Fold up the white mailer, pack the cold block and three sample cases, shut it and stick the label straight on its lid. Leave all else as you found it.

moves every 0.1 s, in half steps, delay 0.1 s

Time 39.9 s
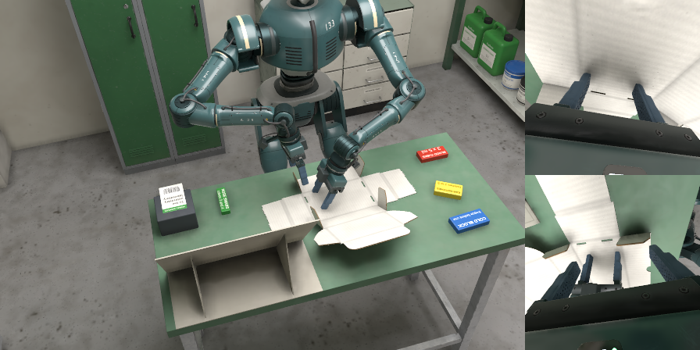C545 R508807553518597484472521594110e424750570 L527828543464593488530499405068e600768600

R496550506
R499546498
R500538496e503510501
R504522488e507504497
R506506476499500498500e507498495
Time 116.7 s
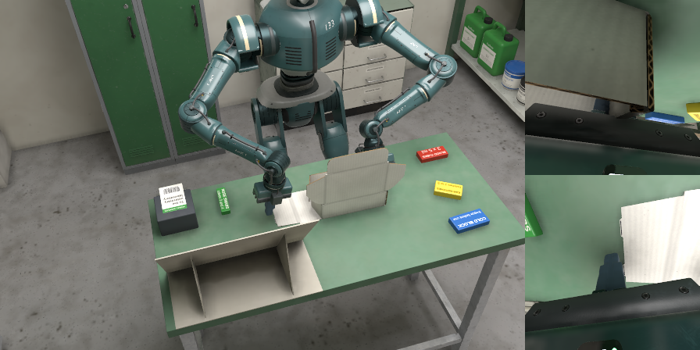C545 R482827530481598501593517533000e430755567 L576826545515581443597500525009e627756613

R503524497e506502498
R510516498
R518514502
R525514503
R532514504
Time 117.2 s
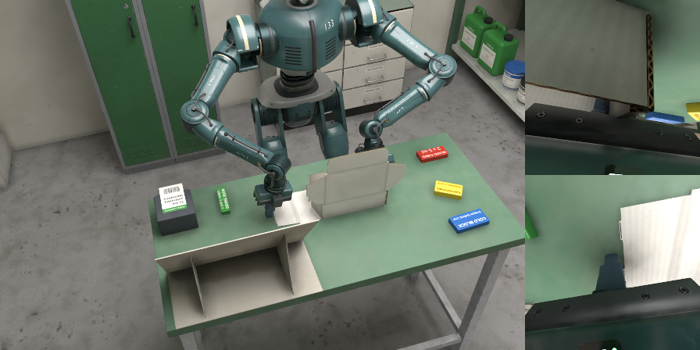C545 R483829530480598500593519532000e432755566 L576826545515581443597500525009e627756613

R527508504
R519502503
R516494502497498493500
R513488501491496488500
R513486501482494481500
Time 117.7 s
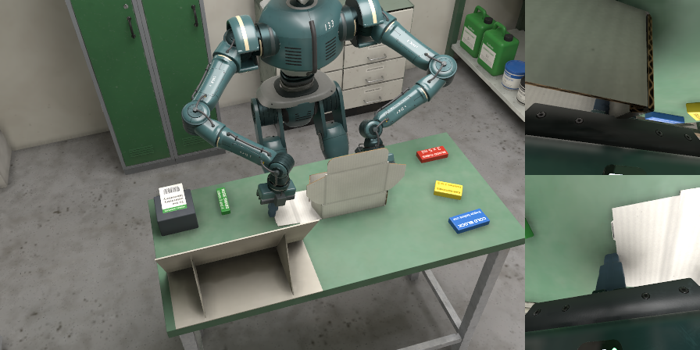C545 R485828530481598498593519532000e433755566 L576826545515581443597500525009e627756613

R514488503475494475500
R514492503474494474500
R514496503474496472500
R514498503476498471500
R514496503477502470500
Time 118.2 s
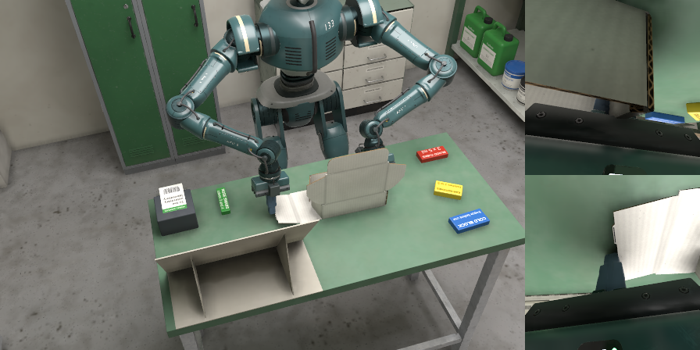C545 R485825530503596472595507531000e418754575 L576826545515581443597500525009e627756613

R515496505486512471500
R513496506497520471500
R513496506504520468500
R513496506508518467500
R515494505507512465500
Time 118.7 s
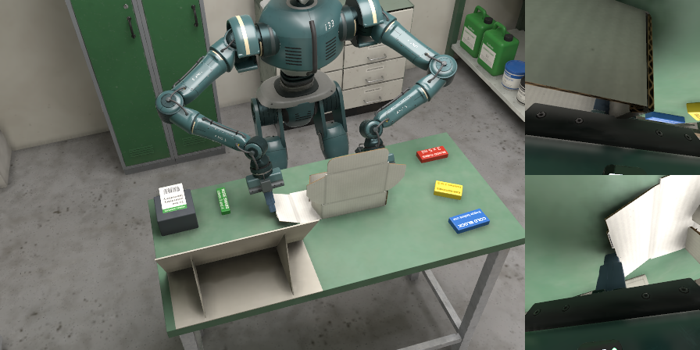C545 R486824531522591465597483516000e410754582 L576826545515581443597500525009e627756613

R517492506507506463500e475488523
R520490507508500460500
R522488506510498461500
R522490506513496463500
R519492505514494464500
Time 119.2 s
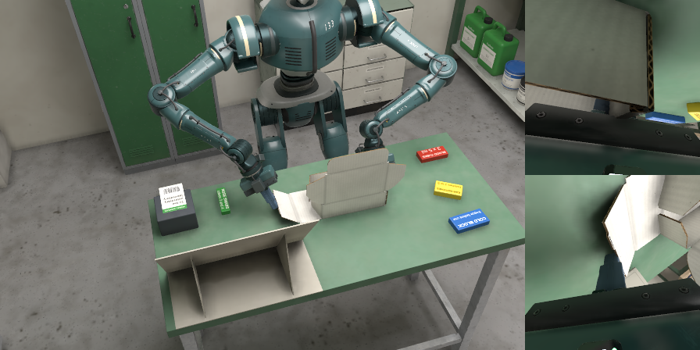C545 R489821532547583470588454512000e404752587 L576826545515581443597500524009e627756613

R519492503517488472500
R520494503520484479500
R526498505520478492500
R526504507521474504500
R526504505517474517500
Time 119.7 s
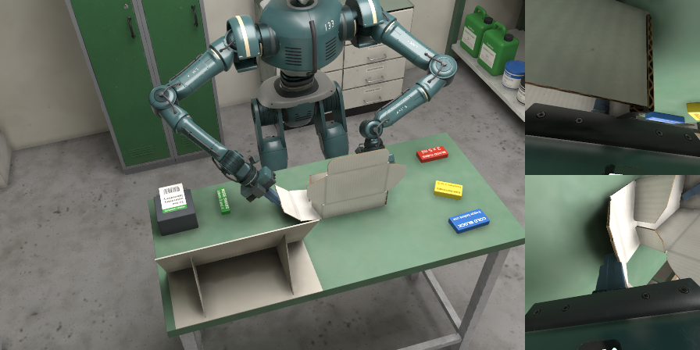C545 R495820534564577495577438515000e407754585 L576826545515581443597500525009e627756613

R522508506512478525500
R523508508511482532500
R521506509511486532500
R515504505506494521500
R506504500
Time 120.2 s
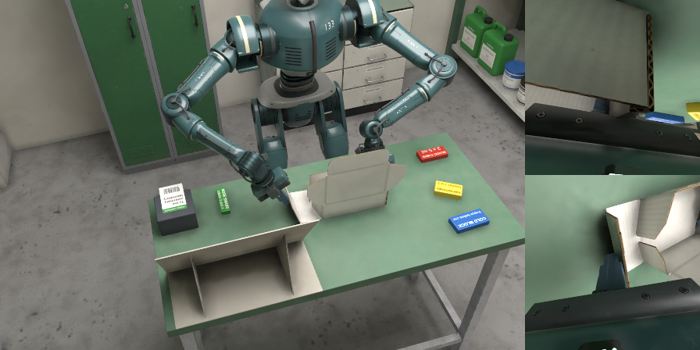C545 R499820535545589510586454521000e416754576 L576826545515581443597500525009e627756613

R502504499501500504500
hold
hold
R506498500499500503500
R513490501499500507500
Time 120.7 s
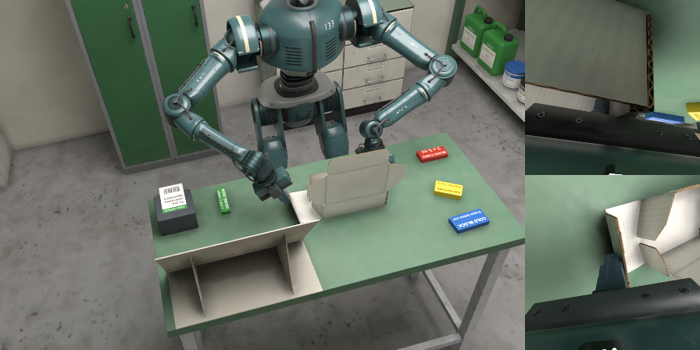C545 R499820535542590510588456521000e418754575 L576826545515581443597500525009e627756613

R520480503498500512500e517482483
R527474504499500513500
R535470507498500516500
R540468508497500519510
R542470509496500521500
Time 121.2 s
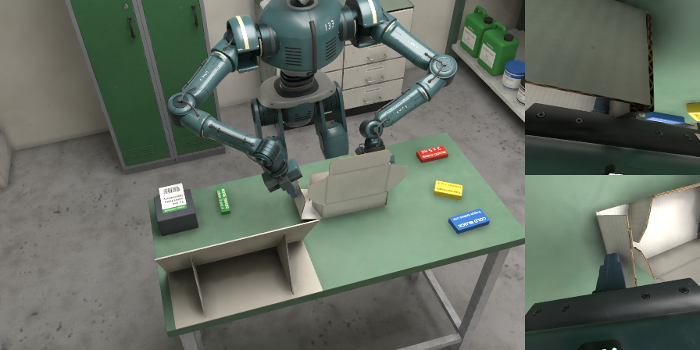C545 R505813537532594508592467522000e422750570 L576826545514581443597500525009e627756613

R542474507493500525540 L504524494
R536480505492500529540
R534486504491500532540
R533496502492500529540
R534504504496500521500
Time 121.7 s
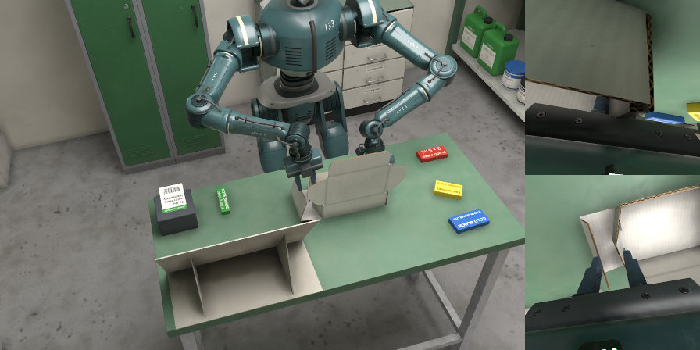C545 R515807539507600502597492524039e438745562 L576826545515581443597500525009e627756613

R535512506498502512500
R535518506500502504510
R533526506500500500500
R530530505e529510497
R522532502e521508498
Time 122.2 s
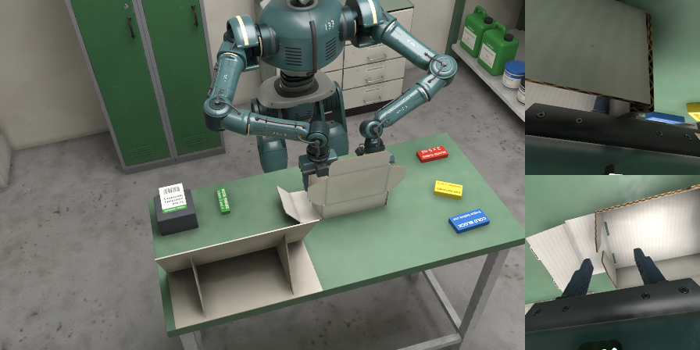C545 R524811542500600500597500523066e451746559 L576826545515581443597500525009e627756613

R513530499
R506522498
hold
hold
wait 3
R497486499500492500496
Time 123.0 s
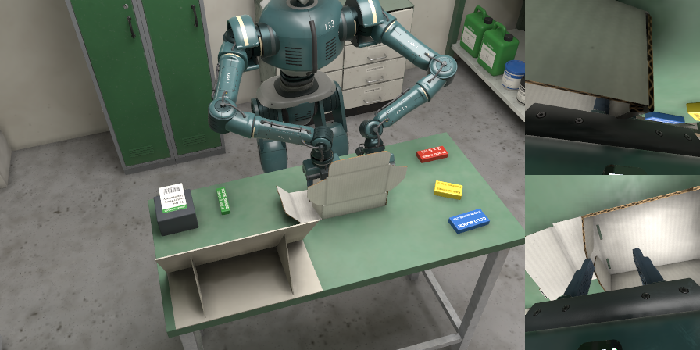C545 R526816542500600500597500523063e454748559 L576826545515581443597500525009e627756613

R495468498500482500500
R491468495500472500500
R490480496498466501500
R487490494498462501500
R485496495498462501500
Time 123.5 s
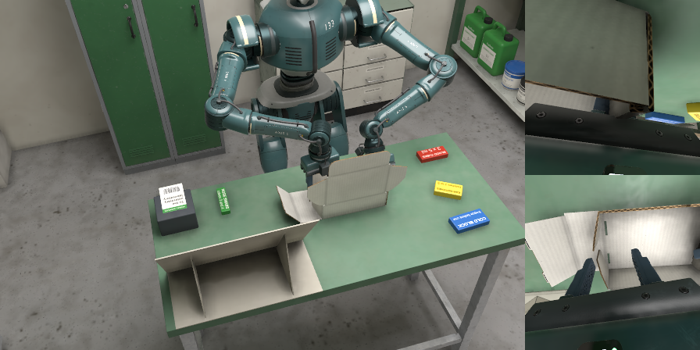C545 R524809542500600499590501544059e451745559 L576826545515581443597500525009e627756613

R485498495498462501500
R485500495498462501500
R487500494498462501500
R488500496498462501500e484486502
R487500494498464501500
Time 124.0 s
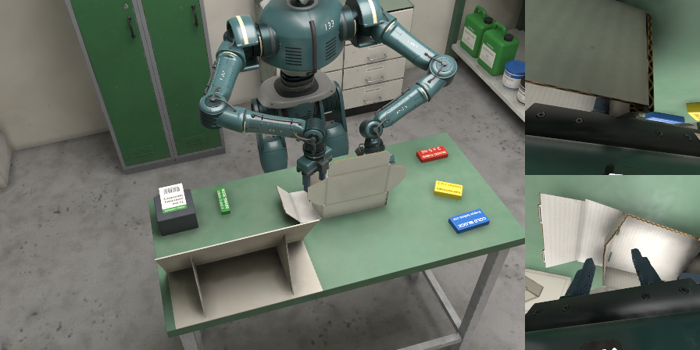C545 R520808541500600497568502573059e446743559 L576826545515581443597500525009e627756613

R487502494498462501500
R487504494498462501500
R489504494498462501500
R489504494498462501500
R489506494498462501500
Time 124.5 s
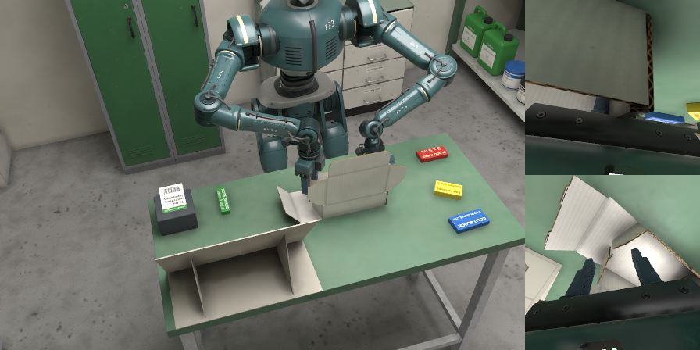C545 R516808540501600495539504592059e443742560 L576826545515581443597500525009e627756613

R489508494499462503500
R490508491499462503500
R492510490501462502500
R490512491501462502500
R491512493499462503500
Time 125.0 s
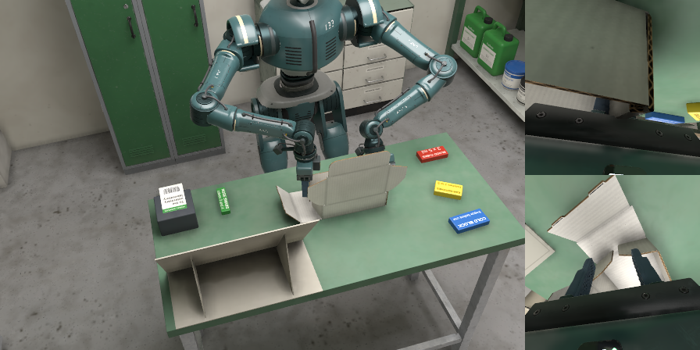C545 R513810539501600495508505600059e441742561 L576826544515581443597500525009e627756613

R493516492499464503500
R495530493501470502500e498502501
R500542496500478500500
R514538499500488500500
R527528504
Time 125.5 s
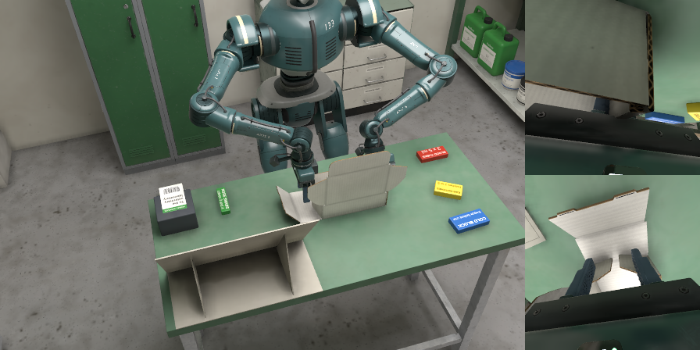C545 R512816538502600495478506597059e440744561 L576826544515581443597500525009e627756613

R540514508
R544506508
R546502507
R544502508
R542500509
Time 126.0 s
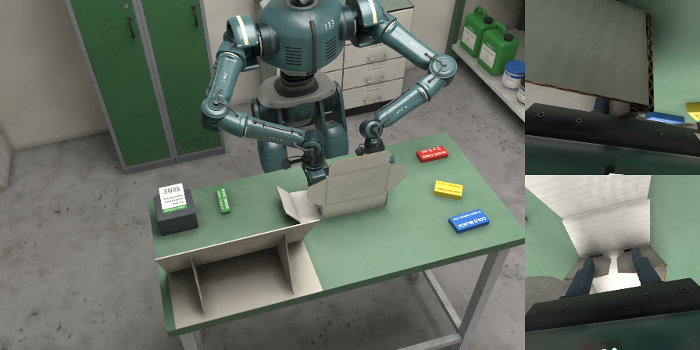C545 R521819540501600495477506597059e449747559 L576826544515581443597500525009e627756613

R540500508
R536502505
R532504504500500500540
R520502503500500500540
R509502501502500499536
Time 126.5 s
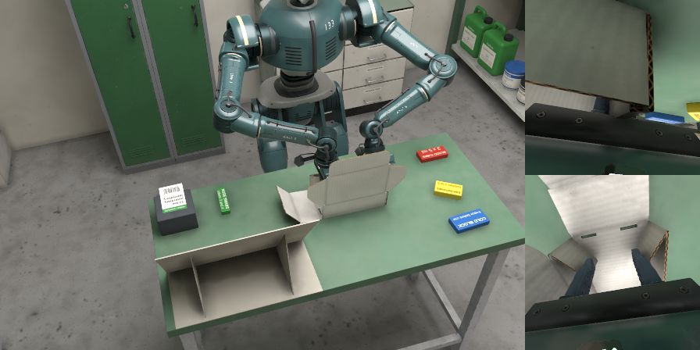C545 R531819543501600494477506597068e459748558 L576826544515581443597500525009e627756613

hold
hold
hold
hold
hold
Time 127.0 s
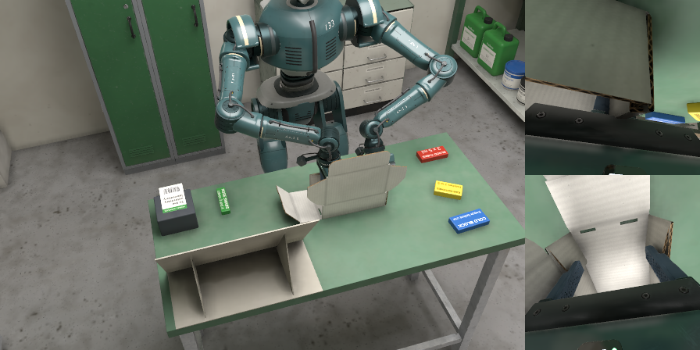C545 R532819543502600495477505597099e459748558 L576826544514581443597500525009e627756613

R499502498500500500490
R499502498500500500490
R499502498501500502490
R499504498501500502490
R501504497500500500490
R501502497500500500485
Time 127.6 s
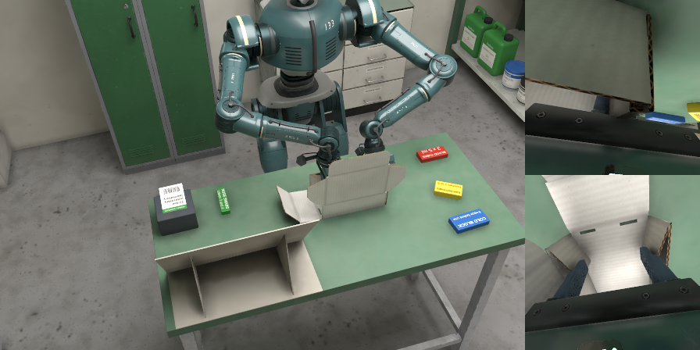C545 R532819543501600495477505597079e459748558 L576826544514581443597500525009e627756613

R501502497
hold
hold
hold
R499502496502500499494
R484502493
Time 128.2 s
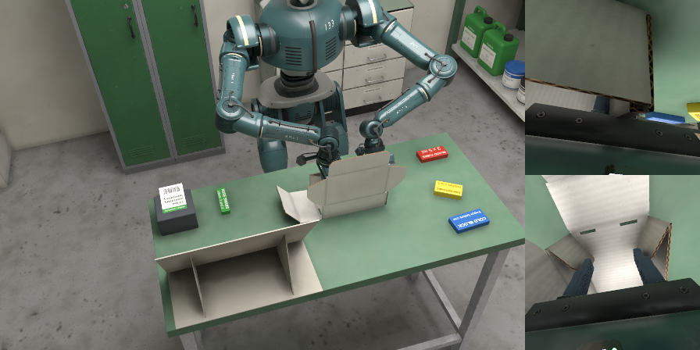C545 R532819543501600494477506597064e459748558 L576826544515581443597500525009e627756613

R466502490500500500500e470492501
R454500486e460490503
R448498484e455492505
R449490486e451488507
R449480486500502500460e454484508
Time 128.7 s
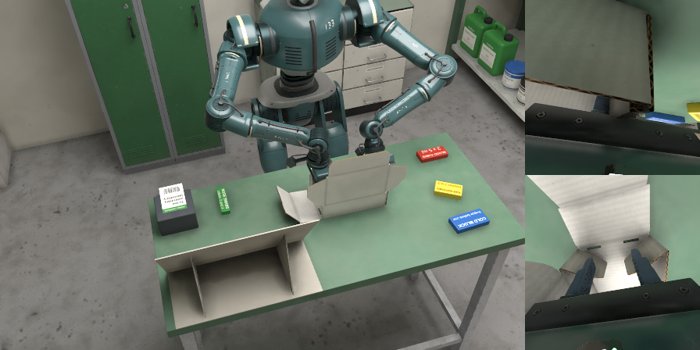C545 R522818541501600494477506597058e450746559 L576826544515581443597500525009e627756613

R447466485503508501460e448476510
R447460485503518501460
R456472487503528501460
R466486490503534501461
R473494491502536499500
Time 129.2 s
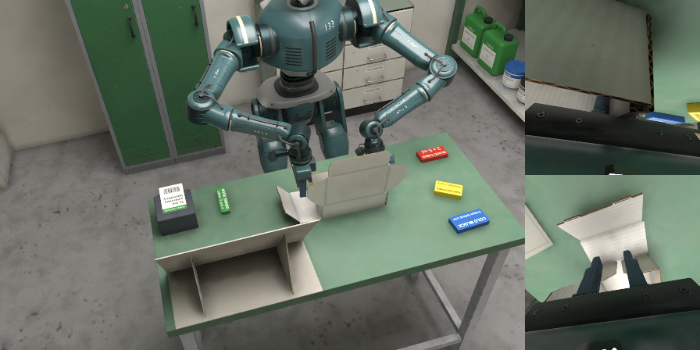C545 R509810538501600495489505599030e438741561 L576826544515581443597500525009e627756613

R475498491502536499500
R475500493504538500500
R477500492504538500500
R477500492503536501500
R475500493502536499500
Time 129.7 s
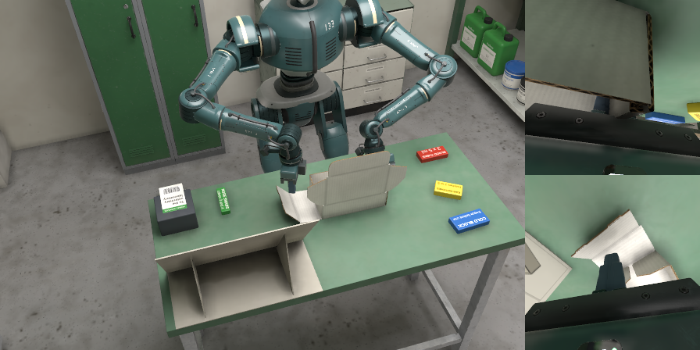C545 R501809536500600497527503596000e431741564 L576826544515581443597500525009e627756613

R475500493504538499500
R475500493504538499500e480496510
R478502494504536499500e482496509
R477504492504536499500e482498509
R477508492505536496500e484500509
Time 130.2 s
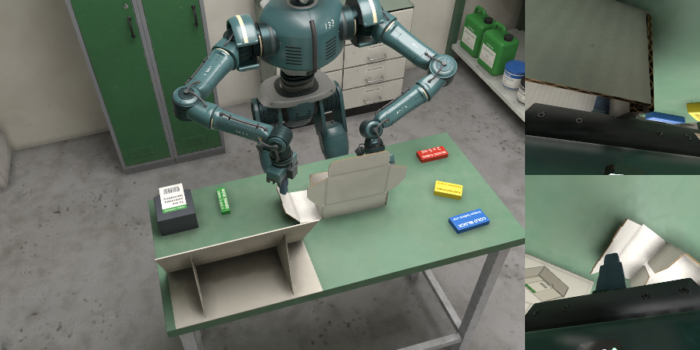C545 R495808535501600499555500584000e427741566 L576826544515581443597500525009e627756613

R481506490505534496500e479504513
R489506494503522497500e490502506
R497504497e498498501
hold
hold
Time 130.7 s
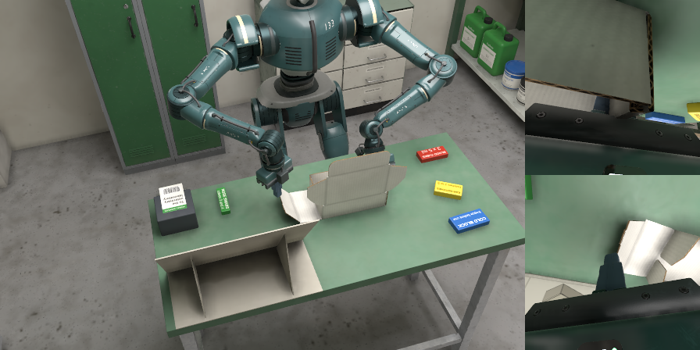C545 R491809534504600501573496569000e424741568 L576826544515581443597500525009e627756613

R491506495503514497500
R484512493506528493500
R480516493507536491500
R480518493507536491500
R481518490507534491500
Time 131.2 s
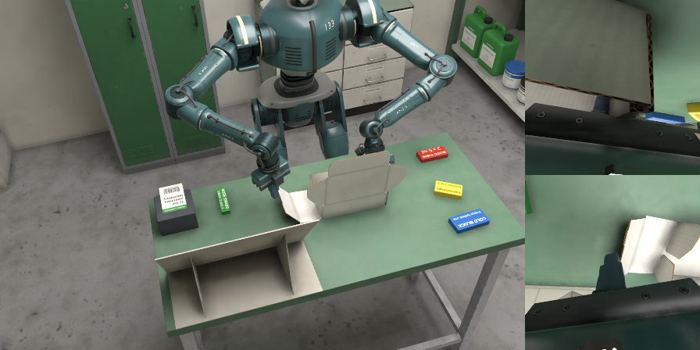C545 R488811533508600503583491555000e421742570 L576826544515581443597500525009e627756613

R481518490507534491500
R481518490506534489500
R484518491506532489500
R489512494504520494500
R499504496502508499500
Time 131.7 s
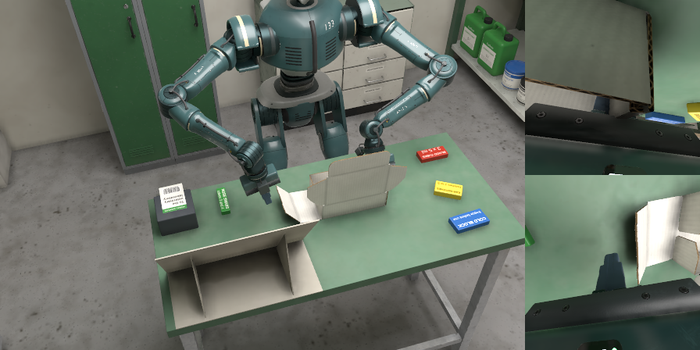C545 R483815532519598505594480526000e415745575 L576826544515581443597500525009e627756613

hold
R501502497
hold
hold
hold
R499502498
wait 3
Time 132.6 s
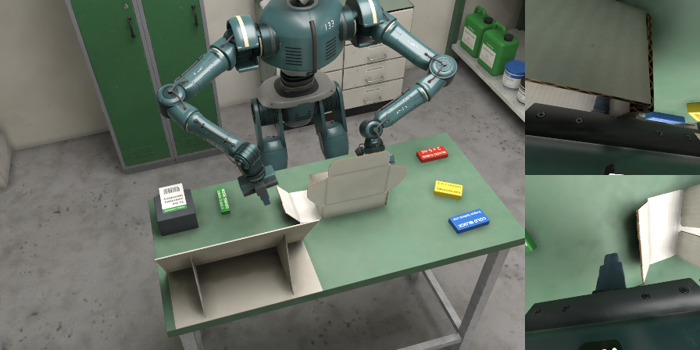C545 R482816532520598505595479523000e414745575 L576826544515581443597500525009e627756613

R508520499503500490500
R515538500504500483500
R520546501506500478500
R525546503506500478500
R530538505504500483500
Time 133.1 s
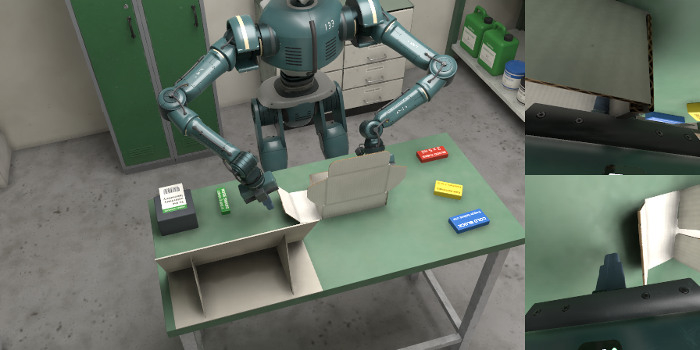C545 R485823532532594508592467522000e414748576 L576826544515581443597500525009e627756613

R535526506504500488500
R536518505503500490500
R535516506501500493500e515506490
R533510506500500496500
R527504504
